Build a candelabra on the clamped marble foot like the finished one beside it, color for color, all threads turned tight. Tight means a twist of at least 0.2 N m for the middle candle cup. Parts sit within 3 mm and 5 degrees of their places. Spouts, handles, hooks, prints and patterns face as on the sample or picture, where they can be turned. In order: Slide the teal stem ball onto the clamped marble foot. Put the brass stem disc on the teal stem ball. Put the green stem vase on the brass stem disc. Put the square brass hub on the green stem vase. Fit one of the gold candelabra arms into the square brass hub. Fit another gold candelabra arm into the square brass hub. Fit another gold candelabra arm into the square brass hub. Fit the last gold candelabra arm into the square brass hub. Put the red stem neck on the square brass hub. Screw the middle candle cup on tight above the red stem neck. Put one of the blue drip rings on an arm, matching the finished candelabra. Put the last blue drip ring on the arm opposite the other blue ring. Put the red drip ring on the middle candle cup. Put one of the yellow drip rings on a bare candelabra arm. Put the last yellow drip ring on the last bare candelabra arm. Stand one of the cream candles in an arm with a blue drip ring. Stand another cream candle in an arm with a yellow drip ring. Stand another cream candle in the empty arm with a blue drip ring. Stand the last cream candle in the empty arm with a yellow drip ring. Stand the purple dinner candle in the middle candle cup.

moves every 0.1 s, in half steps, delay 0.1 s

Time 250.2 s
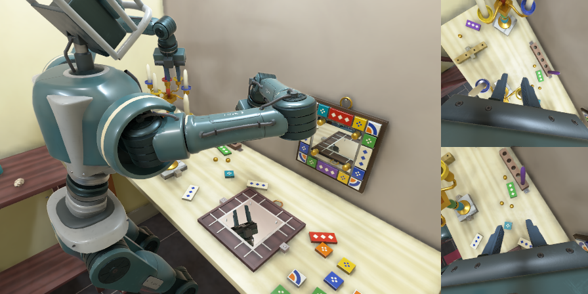C532 R526626491485588545596501529048e541568392 L455599532502595531600500494030e383551539

R489512631507560499500 L435512588489500502500e415540500
R489516628507560499494 L442510576493500501500
R490526624507558499500 L460506554
R491536619507552499500 L476502533
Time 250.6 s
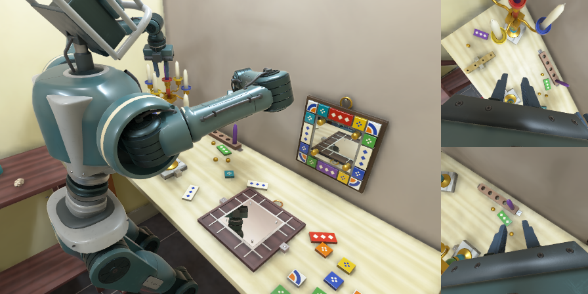C532 R523630519506586551599501486033e531565419 L443601548501597525600500494030e368559538

R490550600504536499500 L491500517
R493560578503520497500
R497558544
R499548520
